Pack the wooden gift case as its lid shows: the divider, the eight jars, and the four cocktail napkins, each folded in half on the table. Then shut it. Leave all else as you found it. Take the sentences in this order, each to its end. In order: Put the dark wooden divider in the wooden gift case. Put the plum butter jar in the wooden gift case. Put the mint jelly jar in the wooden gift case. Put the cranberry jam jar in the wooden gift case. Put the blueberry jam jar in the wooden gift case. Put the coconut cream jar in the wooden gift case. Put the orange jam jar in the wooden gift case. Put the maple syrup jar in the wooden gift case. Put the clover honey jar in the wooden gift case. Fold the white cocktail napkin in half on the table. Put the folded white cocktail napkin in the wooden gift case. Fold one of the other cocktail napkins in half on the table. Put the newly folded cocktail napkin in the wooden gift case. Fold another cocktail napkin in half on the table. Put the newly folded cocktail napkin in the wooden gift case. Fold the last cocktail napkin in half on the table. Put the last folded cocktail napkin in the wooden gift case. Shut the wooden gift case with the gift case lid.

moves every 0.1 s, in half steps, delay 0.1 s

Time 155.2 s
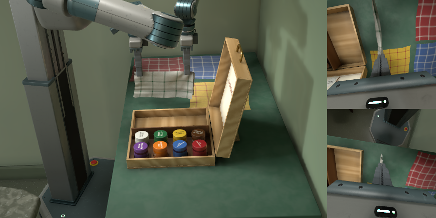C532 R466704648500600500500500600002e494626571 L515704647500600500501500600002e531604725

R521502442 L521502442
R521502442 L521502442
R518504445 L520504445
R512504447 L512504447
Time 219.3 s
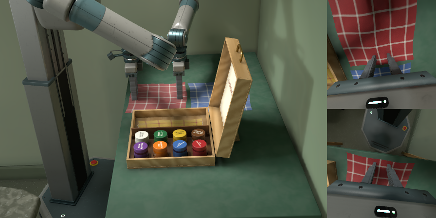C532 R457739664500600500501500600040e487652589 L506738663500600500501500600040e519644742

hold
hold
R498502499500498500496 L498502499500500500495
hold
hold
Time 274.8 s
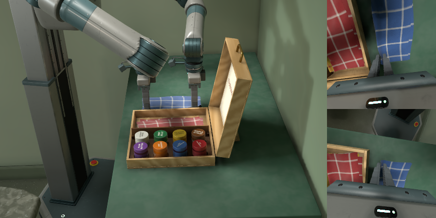C532 R471737634500600500501500600016e481641556 L520737633500600500501500600016e521643714

R498498494500500500508 L498498492500500500508
R498498494 L498498492
R498498492 L498496494
R498496492 L498496494
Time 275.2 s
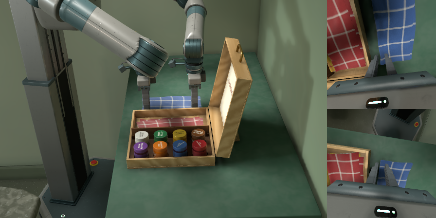C532 R471737633500600500501500600024e481640554 L520737631500600500501500600024e521644713

R498494492 L498492492
R499486496 L498486494e504490491
R498480499500500500503 L498478499500500500503e507484496
R499474502 L499474502
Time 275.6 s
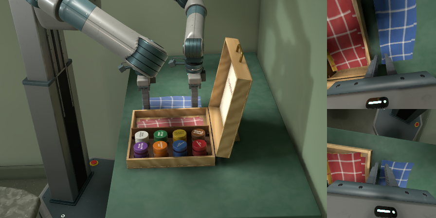C532 R471736631500600500501500600024e480640553 L520736630500600500501500600024e521643712

R497476503 L499474504
R499482504 L499482504
hold
hold
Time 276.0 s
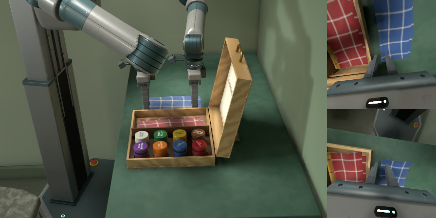C532 R471732632500600500501500600027e481637553 L520732631500600500501500600027e522641712

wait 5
L497498503
hold
hold
hold
R498508501 L499508502
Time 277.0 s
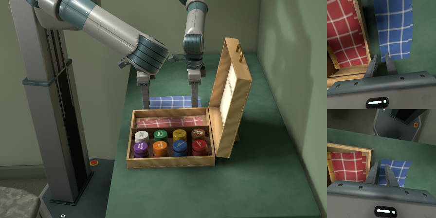C532 R471732632500600500501500600027e481637553 L520732631500600500501500600027e522640713

R499516502 L499516502
R497524503 L499524502
R499524504 L499524502
R499520502 L499520502
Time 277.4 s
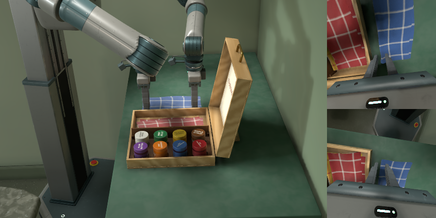C532 R471735632500600500501500600027e481639553 L520735631499600500501500600027e521642713

R499514502 L499514502
R498510501 L498508501
R499508502500500500497 L498508501500500500497
L499504502500500500497
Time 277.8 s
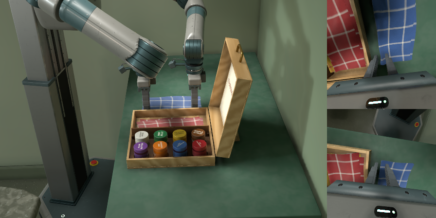C532 R471738632500600500501500600027e480641554 L520738631500600500501500600027e521644712

R499502502500500500497
R499502504 L497500505
R499502504500500500497 L498500507500500500495
hold
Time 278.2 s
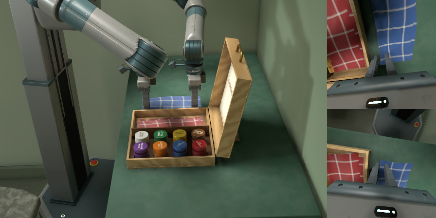C532 R471738633500600500500500600018e480641554 L520738632500600500501500600019e520644712

R499502504499500498497 L500500506500500500497
L500500506
R497502505498500499497 L500500506500500500497
R498502507
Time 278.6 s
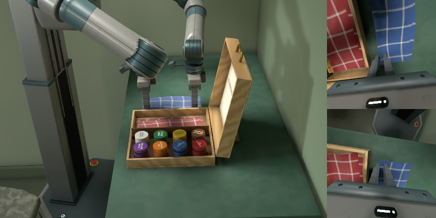C532 R471738633500600500500500600013e480641554 L520738632500600500501500600013e521644713

R498502507500500500496 L498500507500500500496
R498502509 L498500509
R498502509500500500497 L498500509500500500497
R498502509500500500500 L498500509
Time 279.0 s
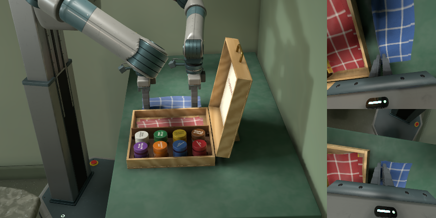C532 R471738634500600500500500600003e481642555 L520738633500600500501500600002e521644714

R500504506 L500500508
R500504508 L500500508
L500500508
hold
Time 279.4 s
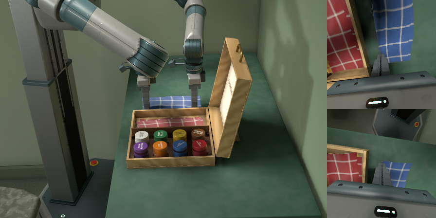C532 R471738634500600499501501600002e481642556 L520738634500600500501500600002e521644715

hold
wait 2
R498498509 L499494504
R498490509 L499486504
R498484509 L499480504
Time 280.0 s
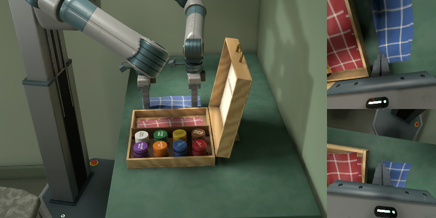C532 R471738634500600499501501600002e481642557 L520738635500600500501500600002e521644715

R498478507 L499476502
R497470505 L499468504e509478504
R498460507 L500458506
R498454507 L500452508
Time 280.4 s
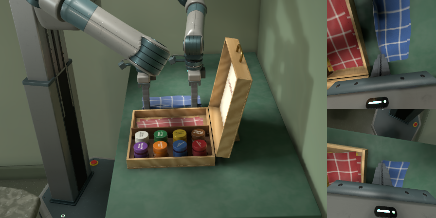C532 R471735636500600500500500600002e482640557 L520735635499600500501500600002e522642716

R498452509 L498452507
R498452509e518466503 L498452507
R498452509 L498452507
R497452505 L497452505
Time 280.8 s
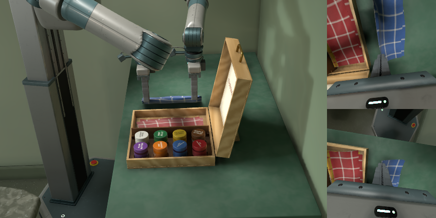C532 R471727637500600500501500600002e485636557 L520726636500600500501500600002e524637718

R499452502 L499450502
R498452501 L498450501
R498452501 L498452501e510468499
R496452501 L498452501
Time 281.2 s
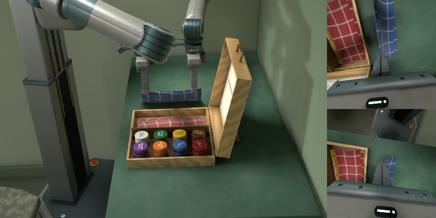C532 R471718638500600500500500600002e487630558 L520718637500600500501500600002e525633720

R496452501 L496452501
R497460497 L497460497
R497468490 L497466490
R499474488 L497474488
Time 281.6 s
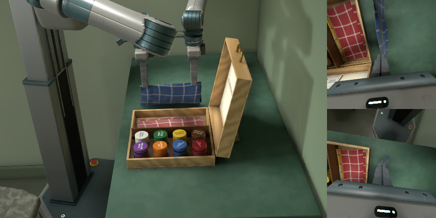C532 R471711637500600500501500600002e488625557 L520710637500600500501500600002e527627720

R498476486 L498476486
R497482480 L499482482
R497490476 L497488476
R497496474 L497494474
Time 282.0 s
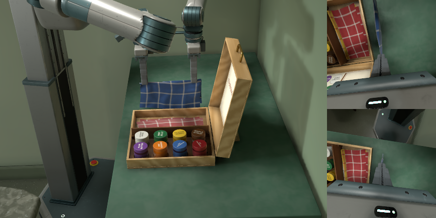C532 R471706635500600500500500600002e488621555 L520706634500600500501500600002e528626718

R498498471 L498498471
R497502468 L499502467
R498506463 L498506463
R497510459 L497508459499500498500
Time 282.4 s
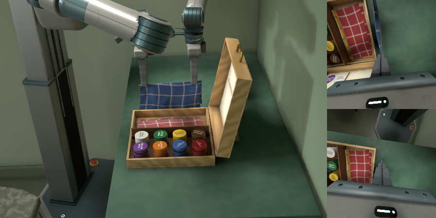C532 R471706630500600500501500600002e485620549 L520706629499600500501500600002e527626713

R497510459 L497510459
R497514461 L497514459
R497518461 L498518463
R498520463 L498520463
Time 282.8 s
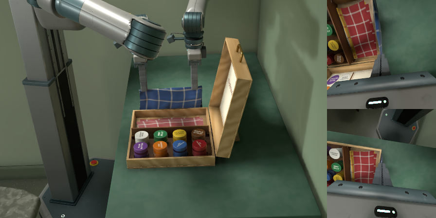C532 R471708622500600500501500600002e480620542 L520708622500600500501500600002e526627705

R498520463e471496464 L499520465e489508461
R499520465 L498520463
R499520465 L499520465
R497520468 L497520468
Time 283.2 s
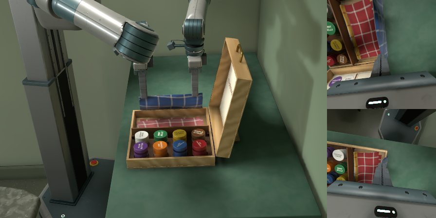C532 R471712616500600500500500600002e475620535 L520712615500600500501500600002e524629698

R498520469 L498520469
R498520471 L498518471
R499520473 L498518471
R499520473 L499520473
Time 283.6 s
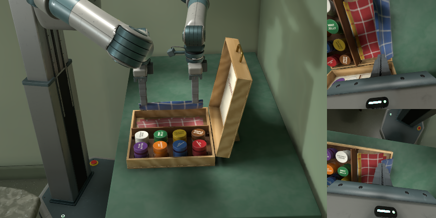C532 R471716610500600500500500600002e470620530 L520716609500600500501500600002e521632692

R498520471 L499520473
R498518471 L499520473
R499518473 L499518473
R499518475 L497518474
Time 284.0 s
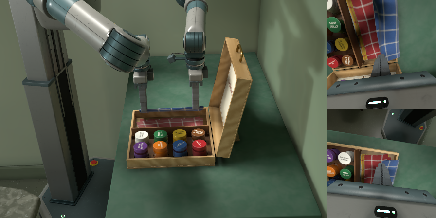C532 R471720604500600500501500600002e465621526 L520719604500600500501500600002e519634687

R497518476 L497516476
R497516476 L497514476
R497516476 L500514477
R499516475 L498514478
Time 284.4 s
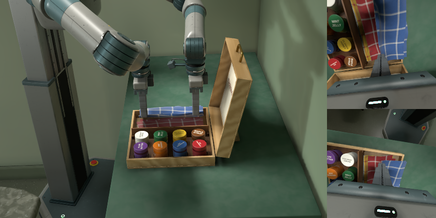C532 R471723600500600500501500600002e461622523 L520723599500600500501500600002e516636682

R498516478 L498516478
R498514478 L498516478
R498514478 L498516478
R498514480 L499514482
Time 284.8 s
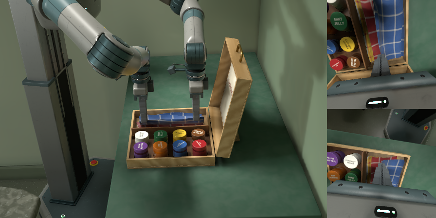C532 R471726595500600500500500600002e457622521 L520726594500600500501500600002e513638677

R498516484 L500514484
R499516488 L501514487
R499514490 L499514490
R499514490e497498497 L497514488
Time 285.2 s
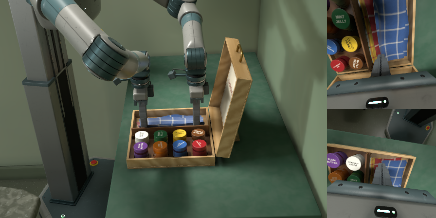C532 R471729592500600500501500600002e455623519 L520729591500600500501500600002e510639673

R499514490 L497514488e485502477
R499514488 L499514488
R499512488 L499512490
R498508492
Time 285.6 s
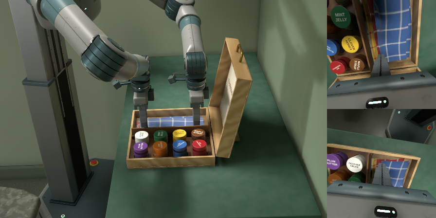C532 R471732589500600500500500600002e454623518 L520732589500600500501500600002e508640670

hold
L499498502
hold
hold
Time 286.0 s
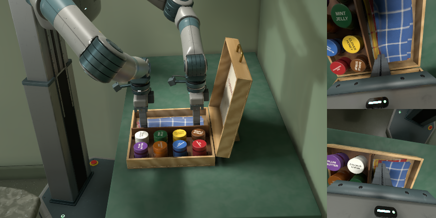C532 R471733588500600500500500600002e453623518 L520733587500600500501500600002e507640668

hold
R498498499500500500507 L499498498500500500507
R497498497500500500513 L499498496500500500513
R496496493 L498498494
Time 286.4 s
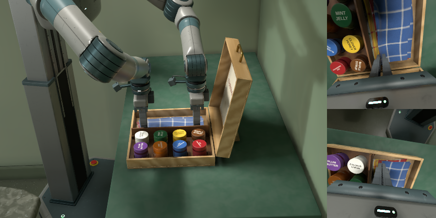C532 R471733588500600500500500600015e453623518 L520733587500600500501500600015e507640668

R498496492 L498496494
R498494494
R499494498 L498492499
R498490501 L499488502
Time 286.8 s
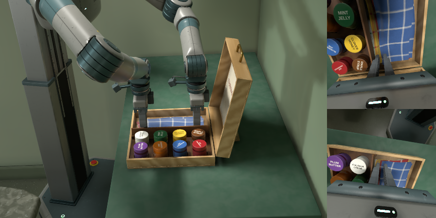C532 R471733586500600500501500600015e452622517 L520733586500600500501500600015e506640666

R499484502 L499482502
R499480502 L499480502
R499478502 L499478502
R497472505 L497472505
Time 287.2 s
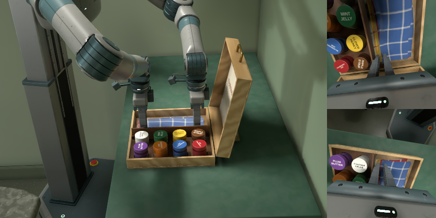C532 R471730586500600500500500600015e451621516 L520730586500600500501500600015e506639667

R498468507 L498468509
R498474507 L498474509
L500484506
R499494504
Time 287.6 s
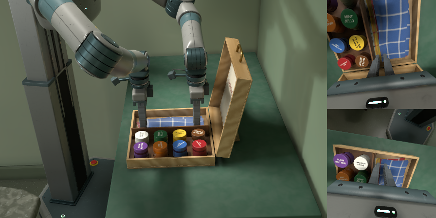C532 R470726587500600500501500600015e451619515 L520726587500600500501500600015e509637669

hold
hold
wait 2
L497498505
hold
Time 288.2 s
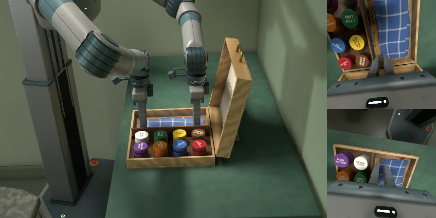C532 R471726587500600500501500600015e451618516 L520726587500600500501500600015e509637669

L499498504
hold
hold
R499482502501504502500 L496488524500500500503
R500466500501508502503 L494478545500500500505
